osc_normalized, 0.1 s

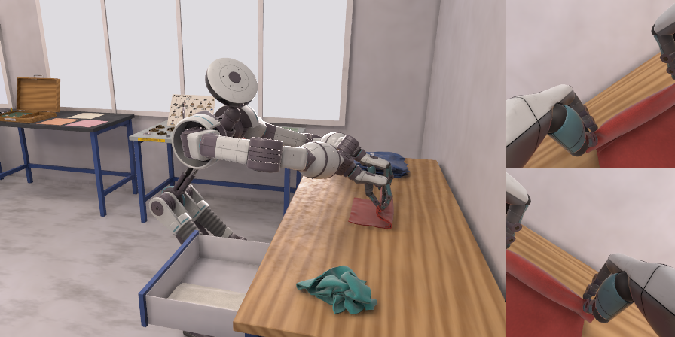R 869 -22 897, 33 3 -94, 94 9 33, 0, tips 22 42 153, 30 61 154, 4 59 154. L 849 208 896, 33 3 -95, -94 -8 -33, 1, tips 20 -39 153, 29 -61 154, 6 -61 155. Base. Camera 1018 -1728 1587, -38 87 -31, 92 40 0

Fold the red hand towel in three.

[-0.067, -0.007, -0.015, -0.002, -0.009, 0.000, 0.99, 0.000, 0.000, 0.000, 0.000, 0.000, 0.000, 0.000, 0.000, 0.000, -0.066, -0.009, -0.013, -0.004, -0.008, 0.000, 1.00, 0.000, 0.000, 0.000, 0.000, 0.000, 0.000, 0.000, 0.000, 0.000, 0.000, 0.000, 0.000]
